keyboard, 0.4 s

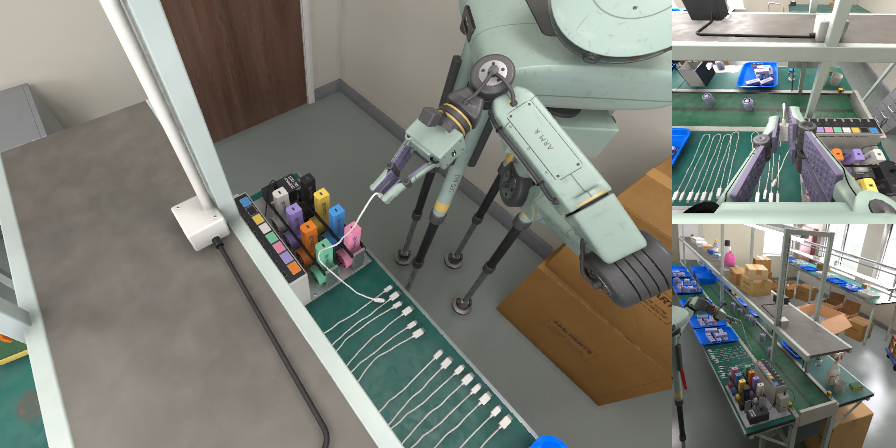R 90 473 404, -68 53 -50, -59 0 81, 11. Base. Camera 928, 0 82 57, 100 0 0

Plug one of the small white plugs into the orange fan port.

> a35 f89 s18 i2 l3 x11
